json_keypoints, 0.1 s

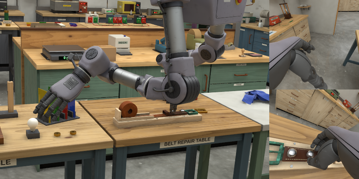R 333 -405 68, 0 -1 -100, -56 83 -1, 29, tips 15 25 124, 22 69 126, 5 69 125, -12 41 60, -27 39 54. L 329 412 248, 48 9 -87, 17 -99 0, 96, tips 15 12 123, 26 -105 124, 5 -106 125, -16 -106 122, -40 -102 103. Base. Camera -661 1327 682, 56 -79 -26, -80 -59 6
{"right": {"points": [332.8, -403.9, 187.6, 346.2, -425.5, 67.8, 319.0, -384.8, 67.4], "thumb": [14.8, 25.2, 124.1], "index": [22.5, 69.3, 125.7], "middle": [5.0, 68.9, 125.3], "ring": [-11.5, 41.0, 59.5], "little": [-27.4, 38.9, 53.9]}, "left": {"points": [271.0, 402.0, 352.5, 338.5, 355.1, 247.5, 318.5, 469.4, 247.7], "thumb": [15.0, 12.0, 123.1], "index": [25.9, -105.4, 124.4], "middle": [5.0, -106.2, 125.3], "ring": [-16.1, -106.4, 121.7], "little": [-39.7, -102.0, 103.2]}, "base": [0.0, 0.0, 0.000]}

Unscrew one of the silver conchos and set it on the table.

{"right": {"points": [330.1, -403.8, 188.1, 332.2, -429.4, 68.2, 328.1, -379.3, 68.0], "thumb": [14.9, 24.6, 124.1], "index": [22.9, 69.9, 125.7], "middle": [5.0, 69.5, 125.3], "ring": [-11.5, 40.1, 64.8], "little": [-27.4, 37.4, 58.3]}, "left": {"points": [270.7, 401.8, 352.4, 338.2, 355.1, 247.4, 318.1, 469.3, 247.7]}, "base": [0.0, 0.1, 0.000]}
